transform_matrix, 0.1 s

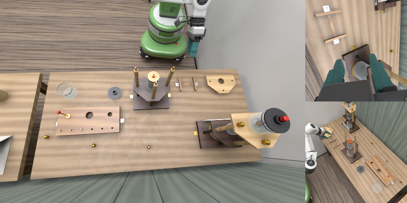R 769 63 971, 56 7 -82, 82 11 57, 48. Base. Camera 1239 -141 1541, -31 4 -95, -7 100 7
matrix: -0.133 0.817 0.561 0.769 0.991 0.110 0.075 0.063 -0.001 0.566 -0.824 0.971; gripper: 0.048
base: 0.000 0.000 0.000

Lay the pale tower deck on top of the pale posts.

matrix: -0.133 0.757 0.639 0.749 0.991 0.101 0.087 0.106 0.002 0.645 -0.764 0.944
